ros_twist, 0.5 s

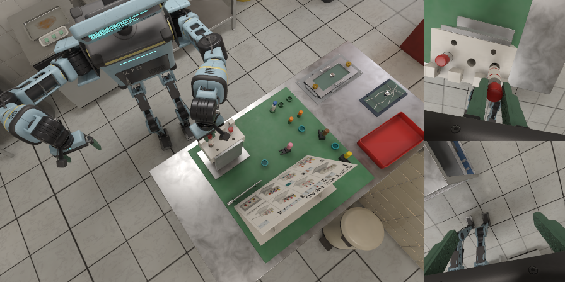R 482 -330 278, 0 0 -100, 0 -100 0, 110. L 627 136 289, 0 1 -100, 19 -98 -1, 19. Base. Camera 1001 43 1180, -37 10 -93, 40 92 -6

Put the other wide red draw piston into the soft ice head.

right_twist: {linear: {x: 0.000, y: 0.000, z: 0.000}, angular: {x: 0.00, y: 0.00, z: 0.00}}
right_gripper: {position: 0.110}
left_twist: {linear: {x: -0.001, y: -0.001, z: -0.005}, angular: {x: 0.00, y: 0.00, z: 0.00}}
left_gripper: {position: 0.001}
cmd_vel: {linear: {x: 0.000, y: 0.000}, angular: {z: 0.000}}
